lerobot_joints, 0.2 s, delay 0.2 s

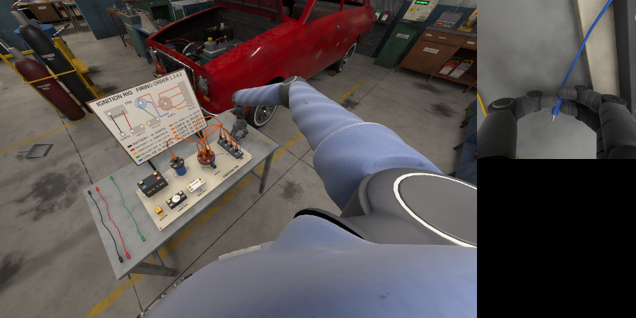R joints 77 30 -115 46 -58 14 24, 941 -428 821, 0 5 -100, 3 100 5, 0, tips 0 -9 157, 15 10 158, -15 16 159. Torso joints 914. Base. Camera 127 -39 1722, 55 -26 -79, -43 -90 0
{"j1.pos": 76.9, "j2.pos": 29.7, "j3.pos": -114.7, "j4.pos": 46.3, "j5.pos": -57.7, "j6.pos": 14.4, "j7.pos": 24.2, "grip.pos": 0, "thumb_x.pos": 0.0, "thumb_y.pos": -9.2, "thumb_z.pos": 156.7, "index_x.pos": 15.2, "index_y.pos": 10.2, "index_z.pos": 157.7, "middle_x.pos": -15.2, "middle_y.pos": 16.1, "middle_z.pos": 159.2, "t1.pos": 913.8, "forward.pos": 0.0, "left.pos": 0.0, "turn_left.pos": 0.0}

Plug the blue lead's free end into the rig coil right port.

{"j1.pos": 76.9, "j2.pos": 30.2, "j3.pos": -114.7, "j4.pos": 46.6, "j5.pos": -57.6, "j6.pos": 14.2, "j7.pos": 24.1, "grip.pos": 0, "thumb_x.pos": 0.0, "thumb_y.pos": -3.2, "thumb_z.pos": 153.7, "index_x.pos": 15.2, "index_y.pos": 6.9, "index_z.pos": 156.6, "middle_x.pos": -15.2, "middle_y.pos": 10.1, "middle_z.pos": 157.2, "t1.pos": 913.7, "forward.pos": 0.0, "left.pos": 0.0, "turn_left.pos": 0.0}
